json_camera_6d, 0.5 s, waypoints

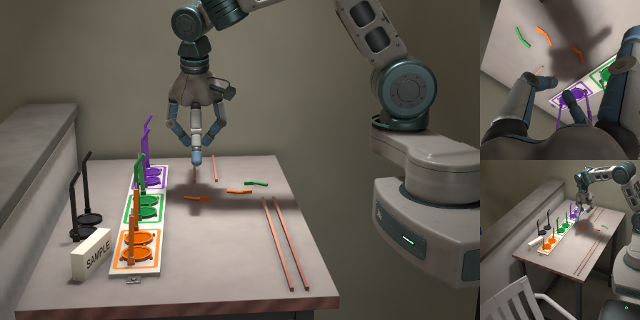R -94 -46 1351, -1 88 48, -100 2 -6, 18, tips 0 -19 157, 124 0 138, 0 18 157, -124 0 138. Base. Camera 494, 0 -95 -31
{"arm": {"position": [-0.094, -0.046, 1.351], "rotation": [0.064, 0.483, -0.873, -0.998, 0.021, -0.061], "gripper": 0.018, "thumb": [0.000, -0.019, 0.157], "index": [0.124, 0.000, 0.138], "middle": [0.000, 0.018, 0.157], "ring": [-0.124, 0.000, 0.138]}, "base": [0.000, 0.000, 0.000]}

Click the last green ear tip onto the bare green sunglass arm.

{"arm": {"position": [-0.034, -0.023, 1.379], "rotation": [-0.538, 0.366, -0.759, -0.840, -0.166, 0.516], "gripper": 0.018, "thumb": [0.000, -0.019, 0.157], "index": [0.124, 0.000, 0.139], "middle": [0.000, 0.019, 0.157], "ring": [-0.124, 0.000, 0.138]}, "base": [0.000, 0.000, 0.000]}
